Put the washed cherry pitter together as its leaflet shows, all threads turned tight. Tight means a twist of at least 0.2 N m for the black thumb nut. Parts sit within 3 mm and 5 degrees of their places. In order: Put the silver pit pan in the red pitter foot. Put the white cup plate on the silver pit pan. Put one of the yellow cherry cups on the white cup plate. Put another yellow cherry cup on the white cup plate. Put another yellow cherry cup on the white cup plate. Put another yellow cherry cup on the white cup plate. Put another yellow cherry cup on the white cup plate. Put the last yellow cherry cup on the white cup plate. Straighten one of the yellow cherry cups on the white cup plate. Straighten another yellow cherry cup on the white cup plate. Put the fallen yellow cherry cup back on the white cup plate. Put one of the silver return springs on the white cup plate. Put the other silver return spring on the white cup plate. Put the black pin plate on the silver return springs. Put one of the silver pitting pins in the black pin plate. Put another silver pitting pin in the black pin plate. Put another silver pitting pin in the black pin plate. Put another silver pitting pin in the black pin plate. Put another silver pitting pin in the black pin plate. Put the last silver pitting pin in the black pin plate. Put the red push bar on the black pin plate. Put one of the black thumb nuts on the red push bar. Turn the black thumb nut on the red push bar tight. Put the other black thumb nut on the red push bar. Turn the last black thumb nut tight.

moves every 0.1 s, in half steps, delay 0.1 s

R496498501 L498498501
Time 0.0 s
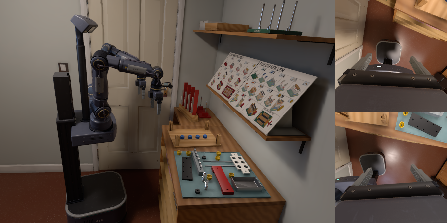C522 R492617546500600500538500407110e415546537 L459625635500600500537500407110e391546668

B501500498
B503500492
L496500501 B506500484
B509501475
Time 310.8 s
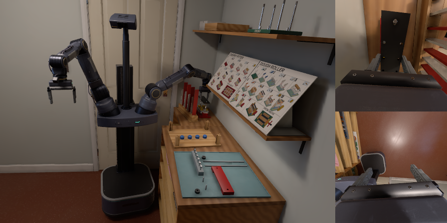C522 R361608530500600500404500470110e359537607 L601657733500600500401500488058e551578677

L498522501
L498518501
L498512501
L497506499
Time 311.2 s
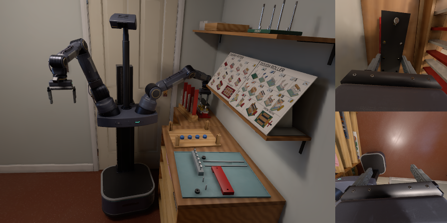C522 R361608530500600500404500470110e359537607 L601661733500600500401500487058e551579677

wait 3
L498498501500500500510
L498498501500500500508
hold
hold
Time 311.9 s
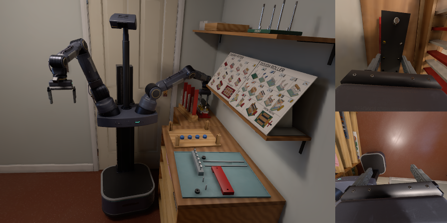C522 R361608530500600500404500470110e359537607 L601662733500600500401500487058e552580677

hold
hold
L498488501
L498472501
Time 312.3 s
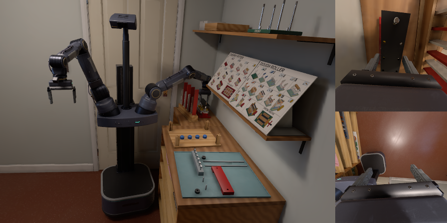C522 R361608530500600500404500470110e359537607 L601661733500600500401500487066e551580677

L497440499
L496406495
L493378485499500498460e479452482
L487372468497498499460
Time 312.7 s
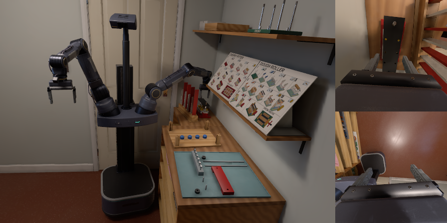C522 R361608530500600500404500470110e359537607 L601644732500600500401500487066e548572675

L483378442496494499460
L476390420492490501500
L468406403489486499473
L461422393489486499500
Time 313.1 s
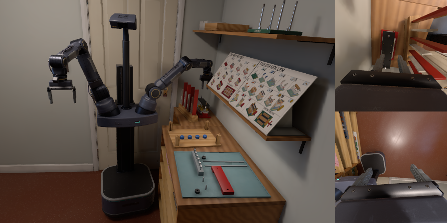C522 R361608530500600500404500470110e359537607 L596621717501600496402501481026e539557665

L453438383491488499500
L444456382493490498500
L436474382494490500500
L426492385494494500500
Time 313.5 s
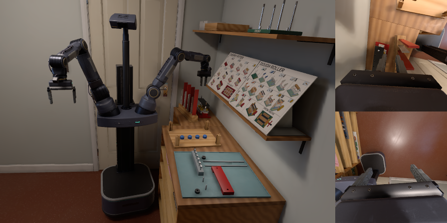C522 R361608530500600500404500470110e359537607 L585611692503600491404501473026e518541655

L424506384496496499500
L428512383496496499500
L436518382496496501500
L447524376496496501500
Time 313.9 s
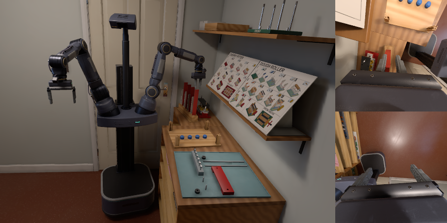C522 R361608530500600500404500470110e359537607 L570613668504599488405501470025e494533658

L461528374496496499500
L474532370495492497500
L487536370493490498500
L494540367493490498500
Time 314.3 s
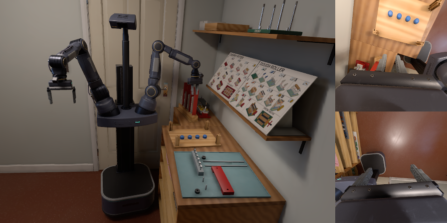C522 R361608530500600500404500470110e359537607 L564619644506599486406501466025e488533660

L502542371493492498500
L503542368495492497500
L502542367495492497500
L502540371493492498500
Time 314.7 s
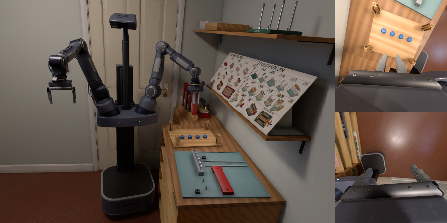C522 R361608530500600500404500470110e359537607 L563628616509598484408502460025e496534660

L504540372493494498500
L503542368493494498500
L502542367495492497500
L502540371495492497500
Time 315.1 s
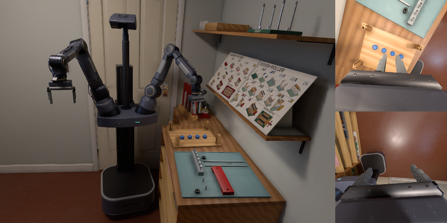C522 R361608530500600500404500470110e359537607 L563638585511597481411501455025e518540650

L504540370493492498500e580546429
L504542370495492497500e572550419
L504542370495492497500
L502542371495492497500
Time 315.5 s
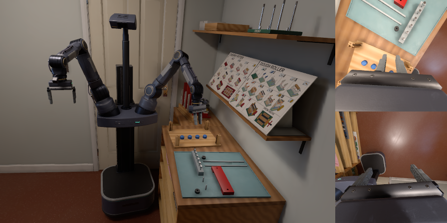C522 R361608530500600500404500470110e359537607 L564647557514597478413501450025e533550633

L503540375494492496500
L504540372494492496500
L506542372495492497500
L506544370495492497500
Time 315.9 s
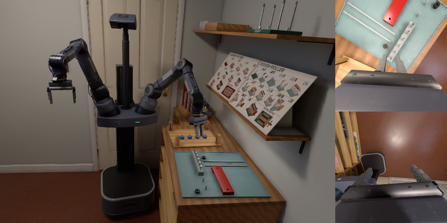C522 R361608530500600500404500470110e358537607 L564655533516596476416501446025e536559617

L506542372494492496500
L504540372494492496500
L505538389495492497500
L505540412497494497500
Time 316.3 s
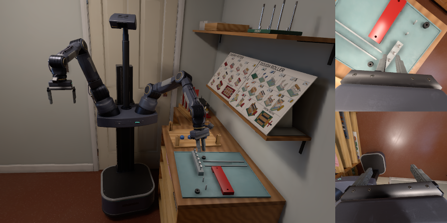C522 R361608530500600500404500470110e358537607 L564663506519595474419500442025e535576595

L506538448497496497500
L504538473
L504530492
L502516499
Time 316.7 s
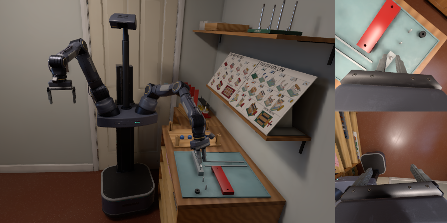C522 R361608530500600500404500470110e358537607 L564673495520594473420500440025e531592582

hold
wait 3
L501498504
L504498505
hold
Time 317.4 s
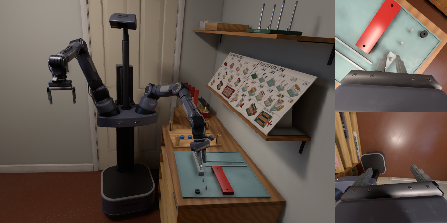C522 R361608530500600500404500470110e358537607 L564673495521594473420500440025e531592582

hold
hold
L497510503
L495522504e506516498
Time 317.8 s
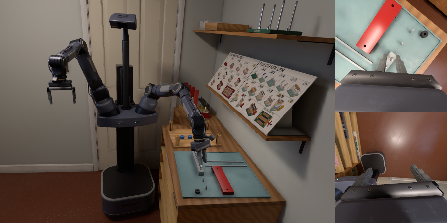C522 R361608530500600500404500470110e358537607 L565673495521594472420500440025e531592583

L495528504
L497526503500500500482
L499516503
L499508503
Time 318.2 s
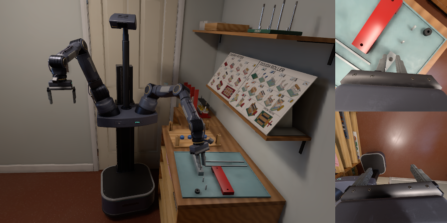C522 R361608530500600500404500470110e358537607 L564679495521594473420500440025e532595582

hold
hold
hold
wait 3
L499478503
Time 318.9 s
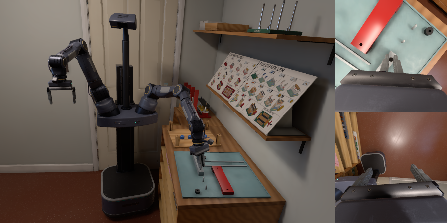C522 R361608530500600500404500470110e358537607 L564680495521594473420500440012e532595582

L499454504
L500418506
L500394513
L501390534
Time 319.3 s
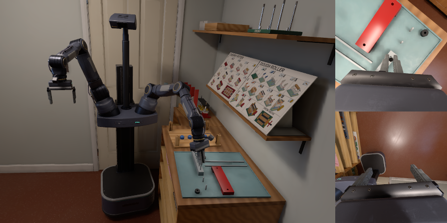C522 R361608530500600500404500470110e358537607 L564668496521594473420500440012e531586585

L499408561
L503432592
L503450617
L505460635e512414612
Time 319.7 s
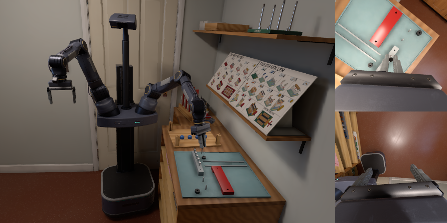C522 R361608530500600500404500470110e358537607 L564650510521594472420500440012e533567602

L502466640e504426614
L502468640
L501468639
L503468642
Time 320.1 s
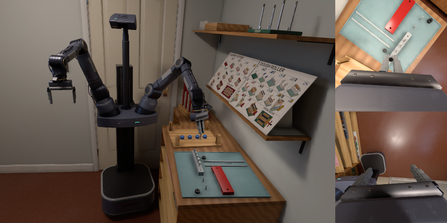C522 R361608530500600500404500470110e358537607 L565643539521594472420500440012e532551626

L503468642
L503468644
L502468640
L501468639
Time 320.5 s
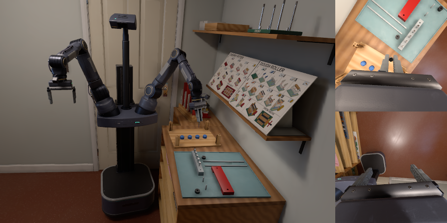C522 R361608530500600500404500470110e359537607 L566636569521594472420500440012e520541647

L503466642
L503466644
L503466642
L502468640
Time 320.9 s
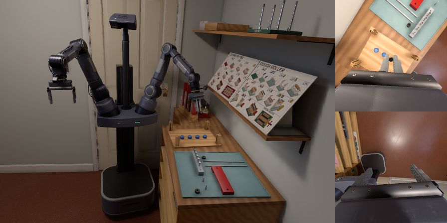C522 R361608530500600500404500470110e359537607 L566630594521594472420500440012e505536657

L504468640
L505466642
L505468642
L509470642e466496501
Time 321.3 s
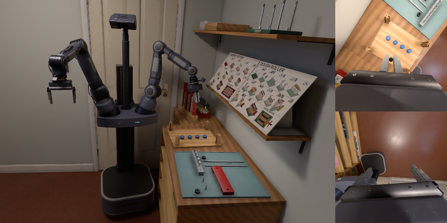C522 R361608530500600500404500470110e359537607 L567624623521594472420500440012e489534664

L517472642
L534480636
L551488635
L570498624
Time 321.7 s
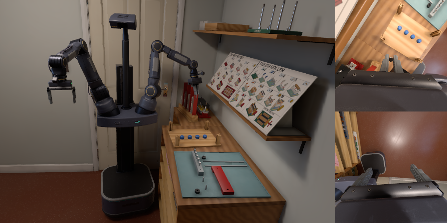C522 R360608530500600500404500470110e359537607 L570618652521594472420499440012e486533664

L582504616
L588512614
L587516617e665564458
L579524619
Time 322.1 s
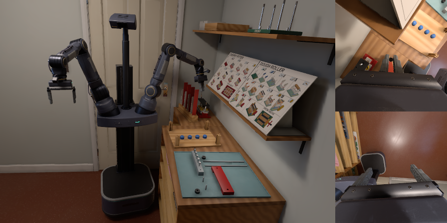C522 R361608530500600500404500470110e359537607 L589619680520594472420499440012e521542652

L568530623501500497500
L556534627
L547540623
L536548604
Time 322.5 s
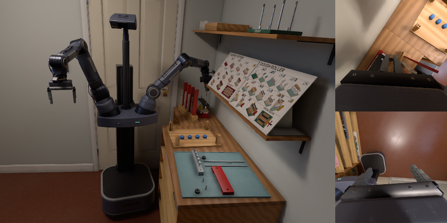C522 R361608530500600500404500470110e359537607 L603625706520594473420500440012e545562664

L525554576
L516560549
L510566530
L504556513
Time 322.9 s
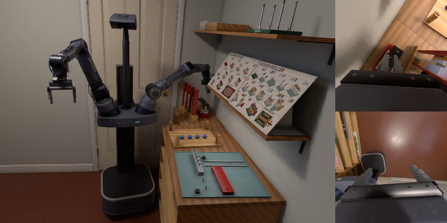C522 R361608530500600500404500470110e359537607 L608638721521594472420500440012e550575674

L500544506
L499524503
hold
hold
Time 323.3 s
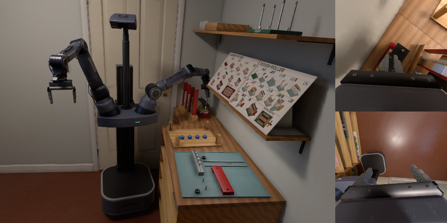C522 R361608530500600500404500470110e359537607 L608646722521594473420500440012e551578675

hold
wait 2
L497498497
hold
hold
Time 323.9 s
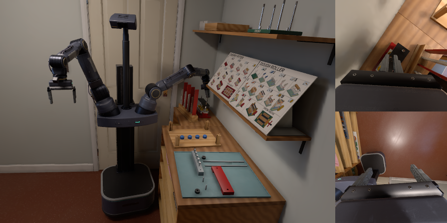C522 R361608530500600500404500470110e359537607 L608646722521594473420500440012e551577675

hold
L498504501
L498508501
L498510501
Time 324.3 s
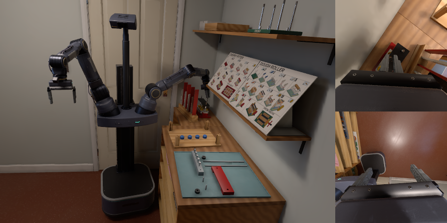C522 R361608530500600500404500470110e359537607 L608647722521594473420500440012e551578675

L500508500
L499504498
L497500499
hold
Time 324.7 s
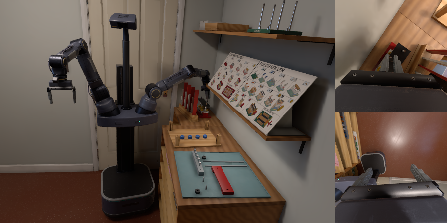C522 R361608530500600500404500470110e359537607 L609648721521594473420500440012e552578675

L498498501
hold
L498502501
L499502503
L499502503
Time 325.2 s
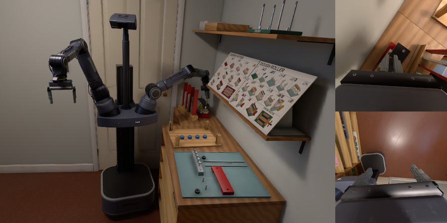C522 R361608530500600500404500470110e359537607 L609649722521594473420500440012e552578675

hold
hold
hold
L497504499500500500509
L497510499
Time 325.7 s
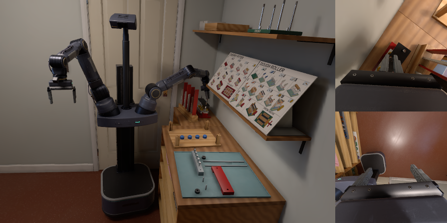C522 R361608530500600500404500470110e359537607 L609649722521594473420500440012e552579675

L497518499
L497524499500500500509
L497526499500500500509e509516497
L500526500
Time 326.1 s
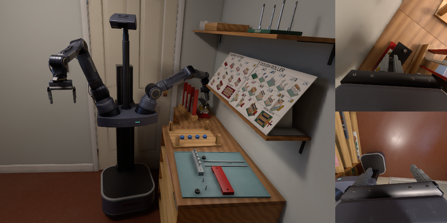C522 R361608530500600500404500470110e359537607 L608654722521594473420500440013e553581675

L500520500500500500509
L498514501
hold
hold
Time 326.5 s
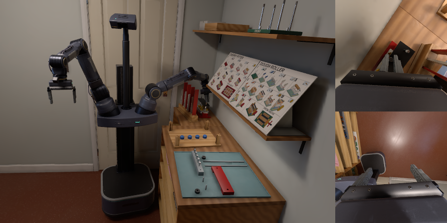C522 R361608530500600500404500470110e359537607 L609658722521594473420500440013e554583675

hold
L497498499500500500510
L498498501500500500508
L498498501
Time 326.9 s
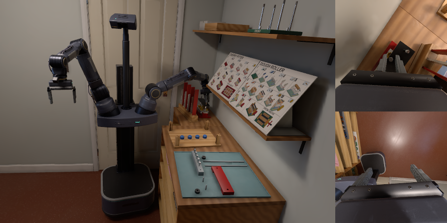C522 R361608530500600500404500470110e359537607 L608658722521594473420500440023e554583675

hold
L497488499
L497470499
L497438497
L494404489
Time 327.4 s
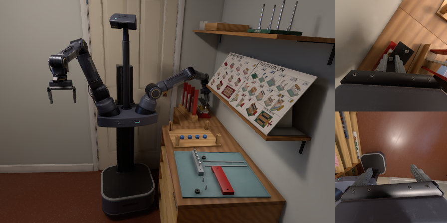C522 R361608530500600500404500470110e359537607 L608654721521594473420500440021e553580675

L486382471500500500504
L476382447501500502500
L464402423503500501500
L455422401503500503500e442404414
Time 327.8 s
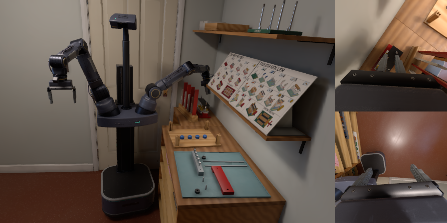C522 R361608530500600500404500470110e359537607 L605631714520594473420500439021e545563665

L448436387503500503500e424404416
L444446382503502503500e397404437
L434458383
L422472391501500504500
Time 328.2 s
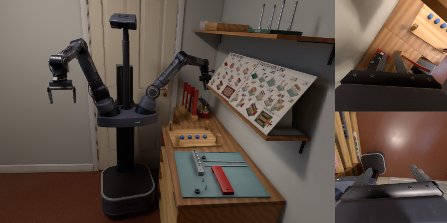C522 R361608530500600500404500470110e359537607 L594618690519595476420501440025e523543652

L411490397
L406504400
L414516393
L438526383e421496530
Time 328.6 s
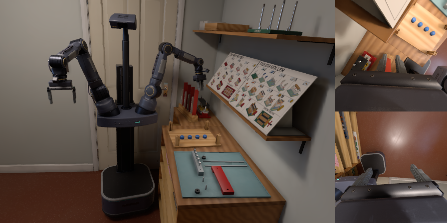C522 R361608530500600500404500470110e359537607 L578617670518595476420500440025e497534661

L462534371501500502500
L482538369501500504500
L491540364501500504500
L496540367
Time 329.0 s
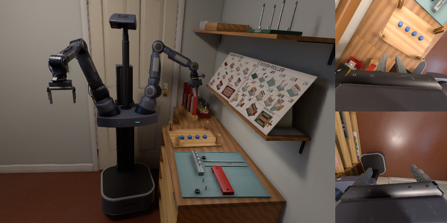C522 R361608530500600500404500470110e359537607 L568623644517596477420500440025e488534665

L495540365503500501500
L495538369503500501500
L495538365501500504500
L497538368
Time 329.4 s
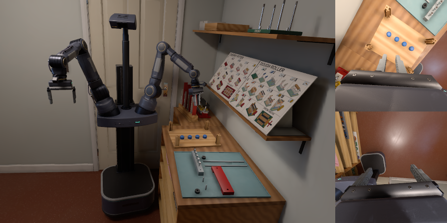C522 R361608530500600500404500470110e359537607 L567633613516597480420501440025e503535659

L495540365501500502500
L494540367503500501500
L495538365
L496538367501500502500
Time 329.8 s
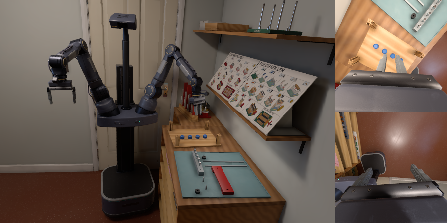C522 R361608530500600500404500470110e359537607 L566641584514597482420500440025e521541645

L494538367501500502500
L494540367501498502500
L495538369501498502500
L495538371503500501500
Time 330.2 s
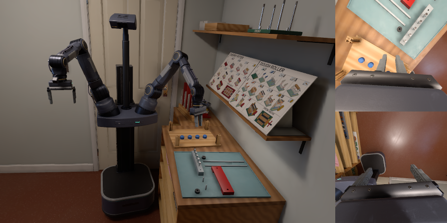C522 R361608530500600500404500470110e359537607 L565649559513598483420500440025e529549629

L497538370
L497538368501500502500
L495536371501500502500
L496536373503500501500e497604396
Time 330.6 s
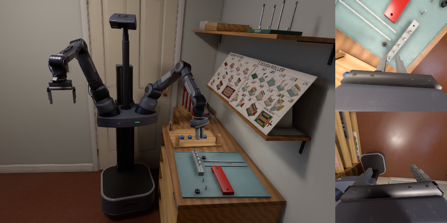C522 R361608530500600500404500470110e358537607 L563658528511598485420500440025e533568600

L498540391
L498550418
L500552449
L501548477
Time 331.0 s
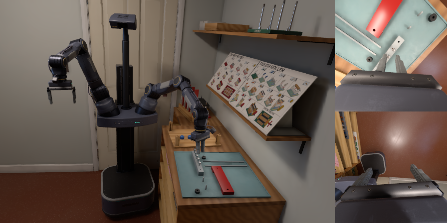C522 R361608530500600500404500470110e358537607 L562668506510599487420500440025e531588584

L502532493
L503516501500500500500
hold
L501498502
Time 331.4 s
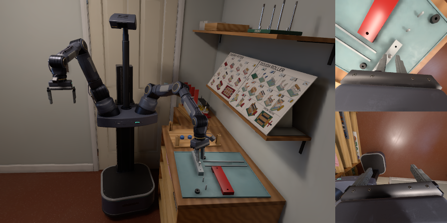C522 R361608530500600500404500470110e358537607 L562674504510599487420500440025e531591582

hold
L499504503
L500514506
L502524506
L501526504
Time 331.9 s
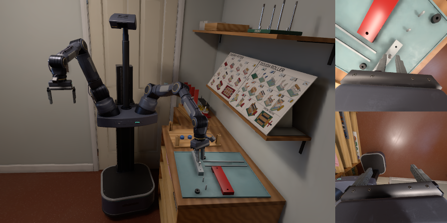C522 R361608530500600500404500470110e358537607 L562676505510599487420500440025e531592582

L501522504500500500483
L501510504
L501502502
hold
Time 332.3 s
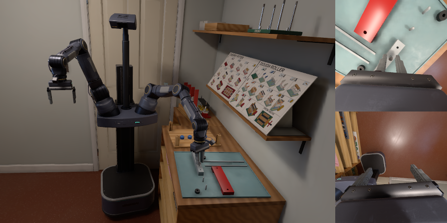C522 R361608530500600500404500470110e358537607 L563680505510599487420500440018e531594582

hold
hold
L499500503498500501495
hold
L499500503500500500500
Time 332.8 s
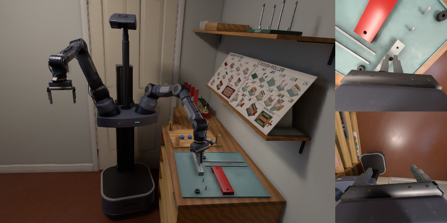C522 R361608530500600500404500470110e358537607 L563680505510598486420500440012e531594582

hold
hold
L499482503
L499458504
